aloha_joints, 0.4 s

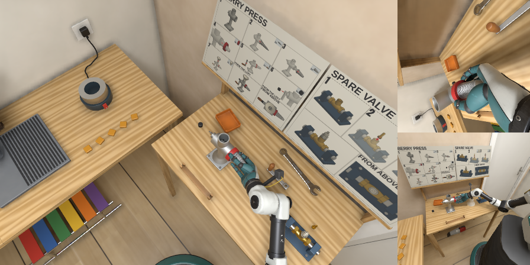R joints 19 21 96 -134 55 -69, 602 -151 984, 66 75 -1, 46 -40 -79, 51, tips 14 14 124, 23 79 125, 4 82 125, -13 74 122, -28 76 110. Torso joints 348. Base. Camera 183 -70 1968, 45 6 -89, 12 -99 0
[0.325, 0.371, 1.667, -2.347, 0.957, -1.211, 0.53, 0.014, 0.014, 0.124, 0.023, 0.079, 0.125, 0.004, 0.082, 0.125, -0.013, 0.074, 0.122, -0.028, 0.076, 0.110, 0.348, 0.000, 0.000, 0.000]

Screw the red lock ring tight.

[0.398, 0.386, 1.586, -2.218, 1.132, -1.035, 0.37, 0.018, 0.049, 0.115, 0.021, 0.060, 0.121, 0.005, 0.069, 0.122, -0.012, 0.069, 0.121, -0.028, 0.076, 0.110, 0.348, 0.000, 0.000, 0.001]
